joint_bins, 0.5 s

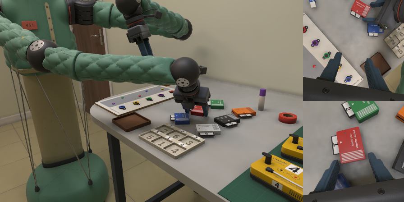R joints 69 -21 -65 31 -93 80 -80, 839 431 820, -32 48 -82, 83 55 0, 59. L joints 65 57 -60 123 65 -110 104, 689 326 1005, 21 23 -95, 75 -67 0, 48. Torso joints 659. Camera 1453 -57 1141, -84 42 -33, 46 88 -5

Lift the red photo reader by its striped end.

127 129 128 128 128 127 126 82 128 128 128 128 128 128 128 111 128
